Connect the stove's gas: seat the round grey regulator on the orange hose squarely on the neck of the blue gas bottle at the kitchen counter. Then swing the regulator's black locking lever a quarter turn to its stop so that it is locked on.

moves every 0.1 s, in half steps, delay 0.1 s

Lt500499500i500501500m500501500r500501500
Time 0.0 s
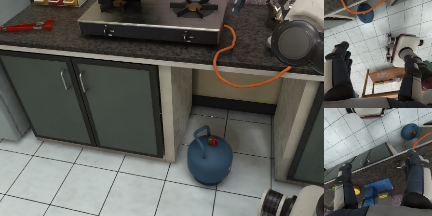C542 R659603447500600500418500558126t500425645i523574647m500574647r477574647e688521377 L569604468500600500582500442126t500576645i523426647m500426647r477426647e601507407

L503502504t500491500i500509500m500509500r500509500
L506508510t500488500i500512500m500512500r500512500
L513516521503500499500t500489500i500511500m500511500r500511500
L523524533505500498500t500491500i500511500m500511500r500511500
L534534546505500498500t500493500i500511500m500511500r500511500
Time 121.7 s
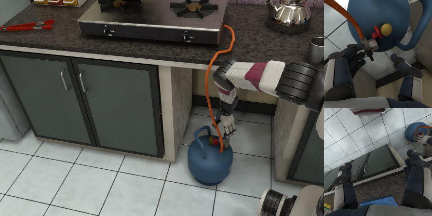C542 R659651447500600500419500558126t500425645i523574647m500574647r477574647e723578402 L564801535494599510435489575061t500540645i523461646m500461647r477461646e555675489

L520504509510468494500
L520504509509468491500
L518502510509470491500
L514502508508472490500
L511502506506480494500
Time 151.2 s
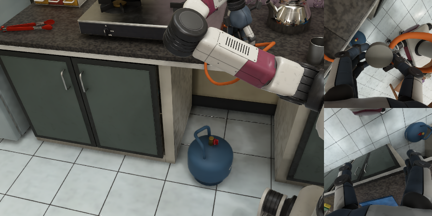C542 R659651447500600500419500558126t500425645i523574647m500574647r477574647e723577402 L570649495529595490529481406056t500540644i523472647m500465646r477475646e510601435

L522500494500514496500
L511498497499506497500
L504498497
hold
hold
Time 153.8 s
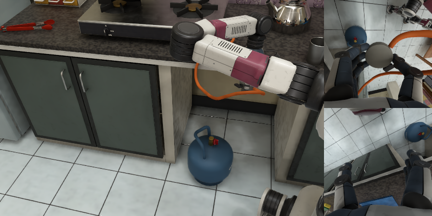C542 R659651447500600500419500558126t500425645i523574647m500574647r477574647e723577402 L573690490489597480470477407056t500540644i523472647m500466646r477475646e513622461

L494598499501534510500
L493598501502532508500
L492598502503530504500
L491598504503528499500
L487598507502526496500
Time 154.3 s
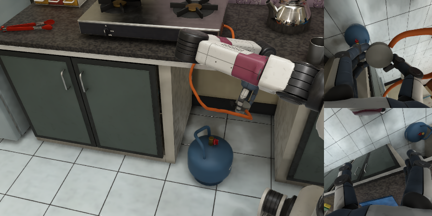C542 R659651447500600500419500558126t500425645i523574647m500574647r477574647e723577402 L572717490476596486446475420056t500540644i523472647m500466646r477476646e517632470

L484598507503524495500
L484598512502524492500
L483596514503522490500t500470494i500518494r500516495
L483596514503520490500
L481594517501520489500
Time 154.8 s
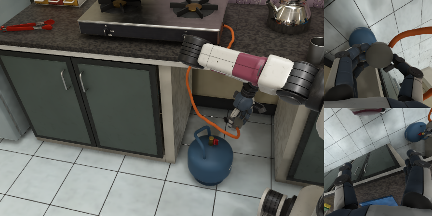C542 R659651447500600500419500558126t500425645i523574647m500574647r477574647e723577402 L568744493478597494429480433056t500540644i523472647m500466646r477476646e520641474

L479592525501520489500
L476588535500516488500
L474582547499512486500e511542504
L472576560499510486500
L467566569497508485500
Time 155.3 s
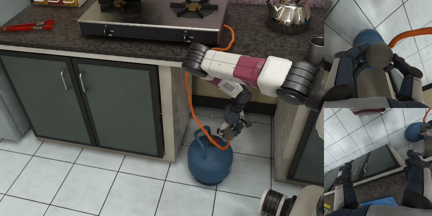C542 R659651447500600500419500558126t500425645i523574647m500574647r477574647e723578402 L562772502489599497417489446057t500540645i523473647m500466646r477476646e525654477

L468554578497504485500
L466550582494502485500
L468548583494500485500
L470542575496500486500
L474534563497502489500
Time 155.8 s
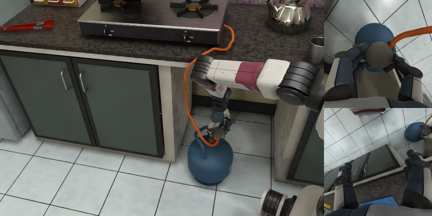C542 R659651447500600500419500558126t500425645i523574647m500574647r477574647e723578402 L554785521500600493415497448057t500540645i523473647m500466646r477476646e532665480

L480530544498502492500
L489528528
L494524515
L497518510
L498510504499500497500
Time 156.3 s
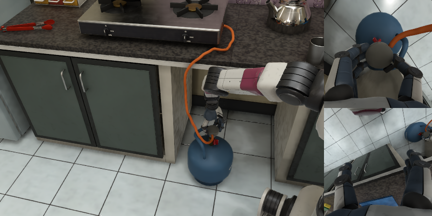C542 R659651447500600500419500558126t500425645i523574647m500574647r477574647e723578402 L550794532506599491414501448057t500540645i523473647m500466646r477476645e544679481

hold
L498500499
hold
hold
hold
L497500496496502498500t500469493i500518494r500515497
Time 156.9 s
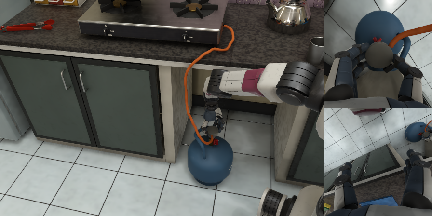C542 R659651447500600500419500558126t500425645i523574647m500574647r477574647e723578402 L550795532506599491415501448057t500540645i523473647m500466646r477476646e547681482

L495502493495502497500
L496506491495500497500
L497508494495500497500
L497510496
L501510498
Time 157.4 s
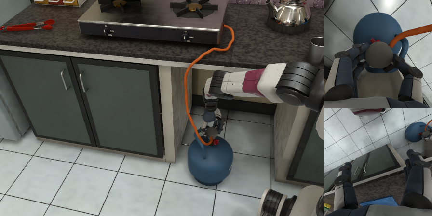C542 R659651447500600500419500558126t500425645i523574647m500574647r477574647e723578402 L549797531507599488414500448056t500540645i523473647m500466646r477476646e549683481

L500510500
L501510498
hold
L501508498
hold
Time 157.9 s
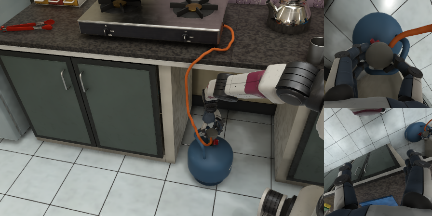C542 R659651447500600500419500558126t500425645i523574647m500574647r477574647e723578402 L549798531507599488414500448056t500540645i523473647m500466646r477476646e552685481

hold
hold
L500504496
L499500497
L499496497
L501494498
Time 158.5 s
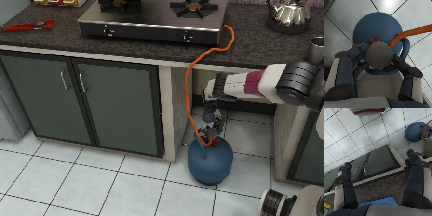C542 R659651447500600500419500558126t500425645i523574647m500574647r477574647e723578402 L549798531507599488414500449056t500540645i523473647m500466646r477476646e551685481

hold
hold
hold
L499496497503500499500
L499496497507500499500e470488488
L499496497509500500500
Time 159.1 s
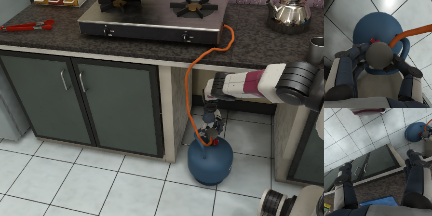C542 R659651447500600500419500558126t500425645i523574647m500574647r477574647e723578402 L549798531507599490414501448056t500540645i523473647m500466646r477476646e549684481

L499498497510500503500
L499498497511500501500
L499498497507500499500
L499498497505500498500
hold
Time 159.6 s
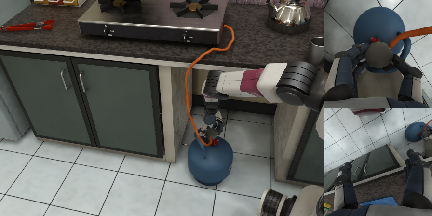C542 R659651447500600500419500558126t500425645i523574647m500574647r477574647e723577402 L549798531504600498414503448056t500540645i523472647m500465646r477475647e543680479

hold
hold
hold
L501504498
L499510497
L499514497
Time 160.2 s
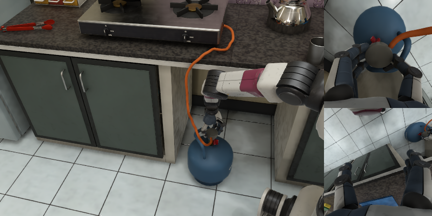C542 R659651447500600500419500558126t500425645i523574647m500574647r477574647e723577402 L549798531504600499414503448056t500539645i523472647m500465647r477475647e543680479

L500518496
L500522496
L502524496t500470492i500517496m500516497r500516495
hold
L502522496
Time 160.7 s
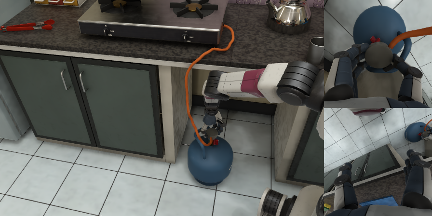C542 R659651447500600500419500558126t500425645i523574647m500574647r477574647e723577402 L549798531504600499415503448056t500539645i523472646m500465646r477475647e544681479

L502516496
L502508496
L501502498
L501498498
L501496498
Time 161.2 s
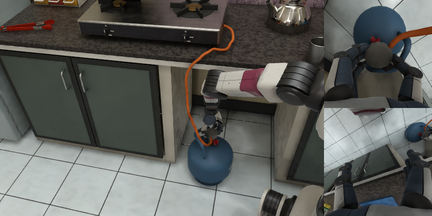C542 R659651447500600500419500558126t500425645i523574647m500574647r477574647e723578402 L549798531505600499414504448056t500539644i523471647m500465647r477474647e542680479

hold
hold
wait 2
L500498500t500476495i500515497m500514498r500514496
L498500499t500483497i500511497m500510498r500510497
Lt500488499i500509499m500507499r500508498
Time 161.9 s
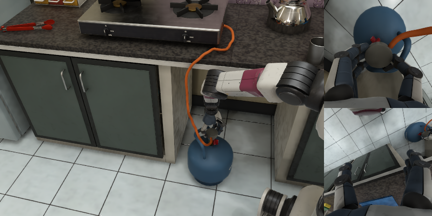C542 R659650447500600500419500558126t500425645i523574647m500574647r477574647e723577402 L549798531505600499414504448057t500539644i523471647m500465647r477474647e542679479

Lt500491499i500507498m500506499r500506498
Lt500493500i500506499m500505500r500505499
Lt500495500m500504500
Lt500496500i500505499m500504499r500504499
Lt500496500
Lt500497500i500504499m500503499r500503499
hold
Lt500498500i500503500m500502500
Lt500499500i500501500m500501500r500501500
Lt500501500i500499500m500499500r500499500
L498502499t500502500i500498500m500498500r500498500
Lt500504500i500497500m500497500r500497500
Lt500505500i500496500m500496500r500496500
L500500500499500502500t500511500i500483499m500490500r500481499
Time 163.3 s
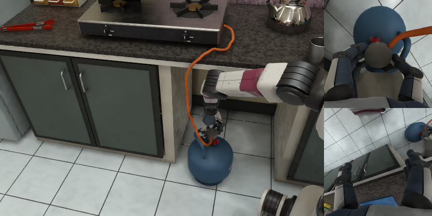C542 R659651447500600500419500558126t500425645i523574647m500574647r477574647e723577402 L548798530505600499414504449064t500543645i523467647m500461647r477470647e542680479

Lt500507500i500482499m500492500r500479499
Lt500503500i500488500m500495500r500485499
Li500497500r500495500
hold
Lr500501500
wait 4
L500492500
L500480500502498501500
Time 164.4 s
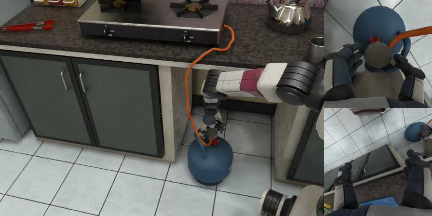C542 R659651447500600500419500558126t500425645i523574647m500574647r477574647e723577402 L549798530504600499414503449078t500549645i523453647m500453647r477453647e542680479

L498468499503494504500
L496464498501490507500t500497500i500504500m500503500r500504500
L491472500503484511500t500489500i500512500m500511500r500512500
L487482499503478515500
L484490500504476518500t500490500i500512500m500511500r500512500
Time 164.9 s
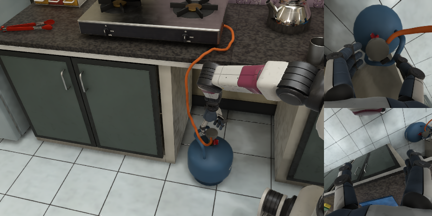C542 R659651447500600500419500558126t500425645i523574647m500574647r477574647e723577402 L547791530499600501418500442072t500546645i523456647m500456647r477457647e537671480

L483494502506474519500t500489500i500512500m500512500r500512500
L481494501506474519500t500489500i500512500m500512500r500512500e500500500
L482492499504474518500t500488500i500513500m500513500r500512500
L482494499504474518500t500488500i500506500m500506500r500506500
L483496502506474519500t500494500i500505500m500506500r500505500
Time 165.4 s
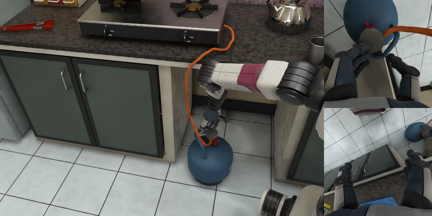C542 R659651447500600500419500558126t500425645i523574647m500574647r477574647e723578402 L542789530482598503435490425039t500531645i523474647m500474647r477475647e537670481

L483498502506474519500t500495500
L482500504506476519500t500496499i500504499m500505499r500504499
L481502506506476519500t500499500i500501500m500502500r500501500
L482504508504474518500t500499500
L482506508504474518500m500499500
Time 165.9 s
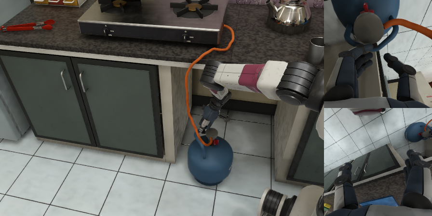C542 R659651447500600500419500558126t500425645i523574647m500574647r477574647e723578402 L537788531465594502456485411025t500523645i523480647m500480647r477480646e541672483

L483508506504476518500
L487506507503482515500
L492504507503488511500
hold
hold
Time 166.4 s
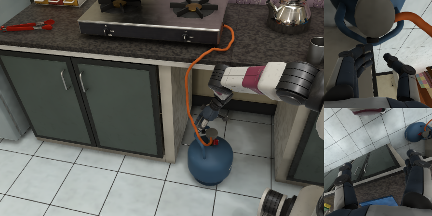C542 R659651447500600500419500558126t500425645i523574647m500574647r477574647e723578402 L533790533452588496477483404025t500523645i523479647m500480647r477480647e549678485

hold
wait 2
L500508500
L502514501
L501518503
L502520505
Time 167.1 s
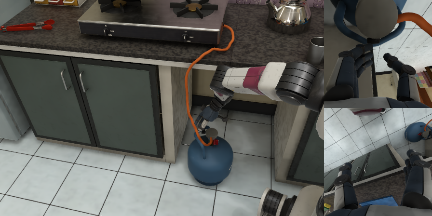C542 R659651447500600500419500558126t500425645i523574647m500574647r477574647e723577402 L533791534452588496477483404025t500523645i523480646m500479647r477480647e552680485

L503522504
L503520504
L500520500
L498520495
L499518490
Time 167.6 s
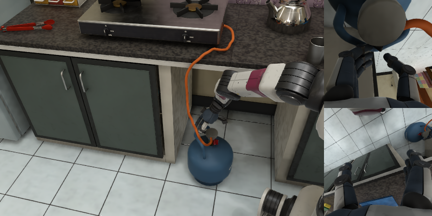C542 R659651447500600500419500558126t500425645i523574647m500574647r477574647e723578402 L533796534452588496477483404025t500523645i523480647m500479647r477480647e557685484

L497514489
L495508484
L495504479
L495504477i500503499e475494491
L495504477i500507499
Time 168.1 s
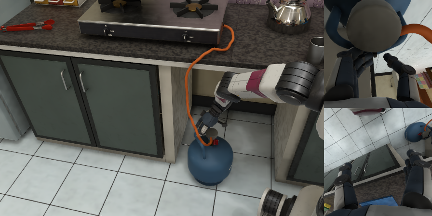C542 R659651447500600500419500558126t500425645i523574647m500574647r477574647e723577402 L533799531452588497477484404025t500523645i523474648m500479647r477480647e556686483

L493504476i500511498
L493506476i500515498
L494506481i500520497
Li500524496
L498506495i500528495
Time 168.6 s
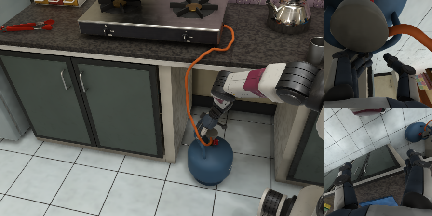C542 R659651447500600500419500558126t500425645i523574647m500574647r477574647e723577402 L532798528452588498477485404025t500523645i523464648m500479647r477480647e551684482

L499506502i500531494
L501506507i500532493
L500506512i500531492
L503504515i500529491
L502502517i500526491
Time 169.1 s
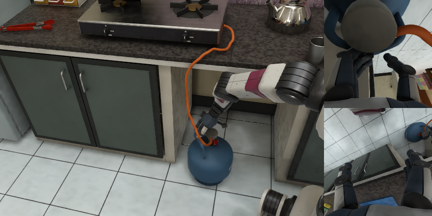C542 R659651447500600500419500558126t500425645i523574647m500574647r477574647e723577402 L532799531452588497477485404025t500523645i523476648m500479647r477480647e556686482

L503502515i500522491
L503500511
L502498505i500513494
Li500510495
Li500507496
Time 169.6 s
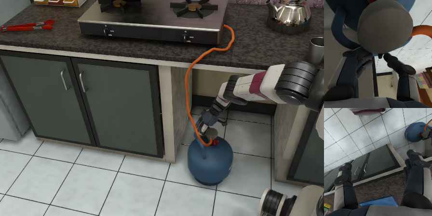C542 R659651447500600500419500558126t500425645i523574647m500574647r477574647e723577402 L533800535452588496477484404025t500523645i523490644m500480647r477480647e564690483

Li500504497
Li500502498
Li500500499
Lt500503500i500495500m500496500r500496500
L500498500t500511500i500489501m500488500r500488500
L500496500i500482502m500489500
L499494502i500483503m500490500
L499492502t500502499i500491502m500495500r500499499
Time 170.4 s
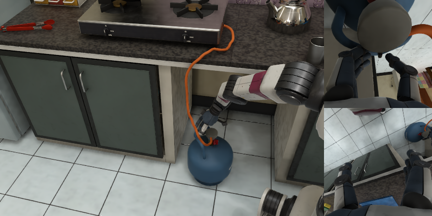C542 R659651447500600500419500558126t500425645i523574647m500574647r477574647e723577402 L533799534452587496477483404038t500529645i523480644m500474646r477471647e563689483

L499490502t500508500i500488501m500487500r500493500
L498486499504500502500t500515500i500483501m500483500r500485500
L494476494511500506500t500516500i500483500m500485500r500485500
L493466487515500506500
L502460476515504501500m500497500e422442496
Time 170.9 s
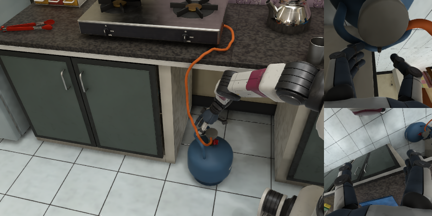C542 R659651447500600500419500558126t500425645i523574647m500574647r477574647e723577402 L533795534450587500477486404069t500542645i523458647m500456647r477458647e555684484

L518458467509508496500r500498500e427442492
L540460456499516490500e439444491
L558462445490520485500
L568462439486522481500
L570462436484524480500
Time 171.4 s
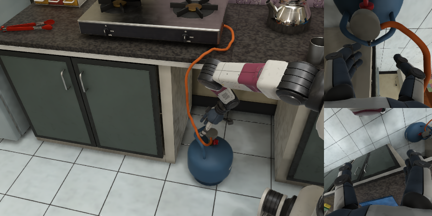C542 R659651447500600500419500558126t500425645i523574647m500574647r477574647e723578402 L540784525455589509467493406078t500548645i523453646m500453647r477454647e537668482

L571462437483524481500
L569462440485524482500
L558468448486520483500
L548476458489516487500
L534484471491512491500
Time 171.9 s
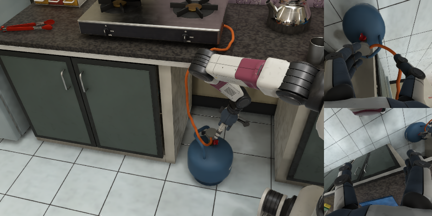C542 R659651447500600500419500558126t500425645i523574647m500574647r477574647e723577402 L558774509472596506446489416078t500549645i523453646m500453647r477453647e530657481

L521490482494508494500
hold
hold
L500500500
hold
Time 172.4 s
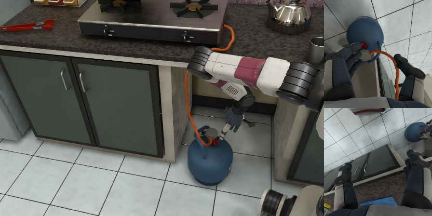C542 R659651447500600500419500558126t500425645i523574647m500574647r477574647e723577402 L563772505476597503440488421078t500548645i523453646m500453647r477453647e529656480

hold
hold
hold
hold
hold
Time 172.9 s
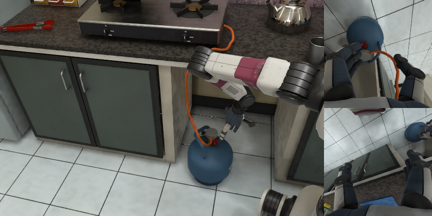C542 R659651447500600500419500558126t500425645i523574647m500574647r477574647e723577402 L563772504476597503441488421078t500548645i523453646m500453647r477453647e529656480

hold
hold
hold
hold
hold
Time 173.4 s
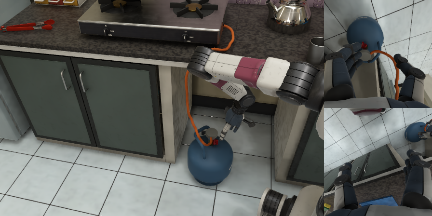C542 R659651447500600500419500558126t500425645i523574647m500574647r477574647e723577402 L563772504476597503441488421078t500548645i523453646m500453647r477453647e529656480

done
